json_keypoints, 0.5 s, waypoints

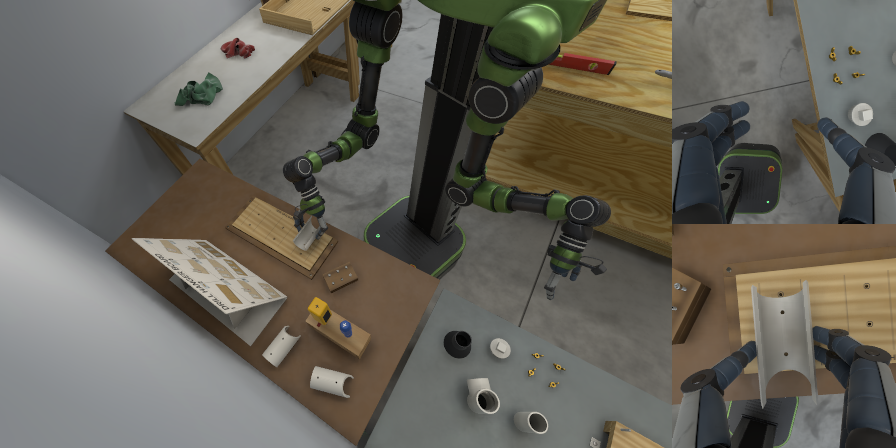R 555 -48 917, 40 13 -91, 32 -95 1, 54, tips 0 -35 145, 12 37 147, -12 36 147. L 130 606 966, 5 37 -93, 100 2 6, 76, tips 0 47 146, 12 -46 147, -12 -46 147. Base. Camera 744 519 1907, -24 -46 -86, -78 62 -11
{"right": {"points": [507.5, -63.5, 1026.1, 543.5, -12.8, 917.0, 567.3, -83.2, 917.4], "thumb": [0.0, -35.4, 145.1], "index": [11.5, 36.5, 146.6], "middle": [-11.5, 35.7, 146.6]}, "left": {"points": [123.5, 561.5, 1077.6, 177.3, 606.8, 969.3, 82.0, 605.0, 963.3], "thumb": [0.0, 47.0, 145.7], "index": [11.5, -45.6, 146.8], "middle": [-11.5, -45.6, 146.8]}, "base": [0.0, 0.0, 0.000]}

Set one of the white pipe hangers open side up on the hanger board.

{"right": {"points": [536.3, -53.2, 1012.2, 574.5, -9.1, 903.1, 593.7, -66.1, 903.3], "thumb": [0.0, -23.7, 143.2], "index": [11.5, 25.9, 144.7], "middle": [-11.5, 26.8, 145.6]}, "left": {"points": [124.0, 561.9, 1077.3, 177.7, 607.2, 968.9, 82.2, 605.4, 963.1], "thumb": [0.0, 46.7, 145.7], "index": [11.5, -45.9, 147.0], "middle": [-11.5, -45.9, 147.0]}, "base": [0.5, -0.7, 0.000]}
